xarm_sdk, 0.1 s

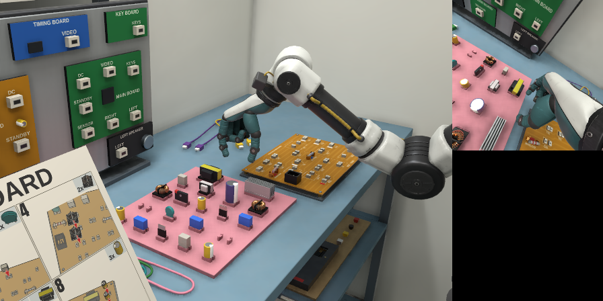R 572 -340 77, 0 18 -98, 93 -35 -6, 32, tips 15 12 125, 15 76 125, 6 44 74, -10 40 66, -22 39 59. Base. Camera 420 589 489, 17 -90 -40, -98 -20 3
arm.set_servo_cartesian([571.8, -340.2, 76.7, -176.3, -9.5, 68.6])
arm.set_gripper_position(288)
arm.move_thumb(15.0, 12.2, 124.5)
arm.move_index(15.0, 75.8, 125.4)
arm.move_middle(6.3, 43.5, 74.1)
arm.move_ring(-10.0, 40.2, 66.2)
arm.move_little(-21.6, 39.0, 59.4)
base.move(0.0, 0.0, 0.0)

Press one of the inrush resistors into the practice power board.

arm.set_servo_cartesian([622.5, -314.8, 75.0, -178.5, -4.7, 68.6])
arm.set_gripper_position(194)
arm.move_thumb(15.0, 21.7, 124.5)
arm.move_index(15.0, 71.4, 125.4)
arm.move_middle(6.3, 43.5, 74.2)
arm.move_ring(-10.1, 40.7, 65.6)
arm.move_little(-20.9, 39.3, 58.5)
base.move(-0.1, -0.1, 0.0)
